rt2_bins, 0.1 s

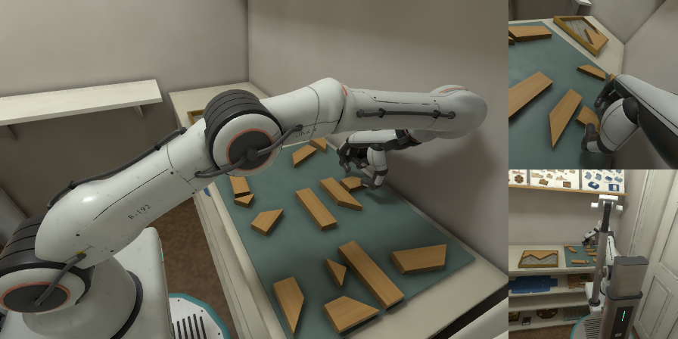R 755 62 883, -1 0 -100, -2 100 0, 27, tips 23 33 155, 23 100 156, 9 62 105, -14 57 94, -30 55 85. Base. Camera 272 -312 1326, 31 73 -61, 92 -39 0

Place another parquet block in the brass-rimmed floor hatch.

0 128 128 127 128 128 127 205 128 128 128 128 128 128 128 128 128 128 128 128 128 128 128 128 128 128
